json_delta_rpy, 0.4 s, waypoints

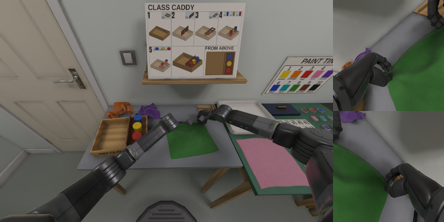R 596 -234 13, 3 1 -100, 96 28 3, 4, tips 16 39 122, 23 59 124, 6 58 124, -10 42 58, -21 41 53. L 549 -24 14, 4 0 -100, -100 -5 -4, 6, tips 16 -39 122, 24 -60 124, 6 -60 123, -10 -41 59, -21 -40 54. Base. Head 0 42. Camera 93 -2 612, 72 0 -70, 0 -100 0

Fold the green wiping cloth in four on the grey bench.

{"right": {"position": {"x": 0.0, "y": 0.0, "z": -4.0}, "rotation": {"roll": -0.2, "pitch": 0.2, "yaw": 0.0}, "grip": 0.00, "thumb": {"thumb_x": 0.0, "thumb_y": 3.1, "thumb_z": -0.4}, "index": {"index_x": 0.0, "index_y": -2.9, "index_z": 0.0}, "middle": {"middle_x": 0.0, "middle_y": -2.2, "middle_z": 0.0}, "ring": {"ring_x": -0.2, "ring_y": 0.3, "ring_z": -0.9}, "little": {"little_x": 0.2, "little_y": 0.6, "little_z": -1.4}}, "left": {"position": {"x": -1.1, "y": 0.4, "z": -2.7}, "rotation": {"roll": 0.2, "pitch": 0.3, "yaw": 0.0}, "grip": 0.00, "thumb": {"thumb_x": 0.1, "thumb_y": -2.5, "thumb_z": 0.0}, "index": {"index_x": -1.0, "index_y": 3.2, "index_z": -0.1}, "middle": {"middle_x": 0.0, "middle_y": 2.9, "middle_z": -0.1}, "ring": {"ring_x": 0.0, "ring_y": -1.0, "ring_z": -2.4}, "little": {"little_x": -0.1, "little_y": -1.2, "little_z": -2.4}}, "base": {"forward": 0.1, "left": -0.3, "turn_left": 0.0}}
